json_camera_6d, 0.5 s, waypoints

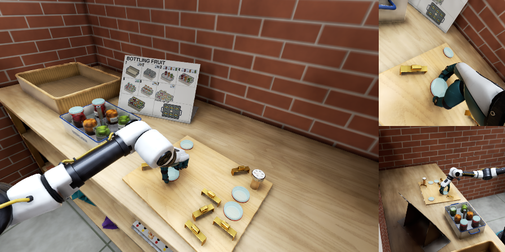R -62 161 639, -4 83 56, 39 -50 77, 49, tips 15 14 124, 24 78 125, 6 78 125, -10 40 60, -21 40 54. Base. Camera 525, 4 -83 -56
{"arm": {"position": [-0.062, 0.161, 0.639], "rotation": [-0.919, -0.249, 0.306, 0.393, -0.503, 0.770], "gripper": 0.049, "thumb": [0.015, 0.014, 0.124], "index": [0.024, 0.078, 0.125], "middle": [0.006, 0.078, 0.125], "ring": [-0.010, 0.040, 0.060], "little": [-0.021, 0.040, 0.054]}, "base": [0.000, 0.000, 0.000]}

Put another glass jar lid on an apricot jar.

{"arm": {"position": [-0.076, 0.129, 0.628], "rotation": [-0.925, -0.242, 0.292, 0.377, -0.507, 0.775], "gripper": 0.035, "thumb": [0.015, 0.029, 0.122], "index": [0.023, 0.071, 0.124], "middle": [0.006, 0.070, 0.123], "ring": [-0.011, 0.042, 0.057], "little": [-0.021, 0.041, 0.052]}, "base": [0.000, 0.000, 0.000]}
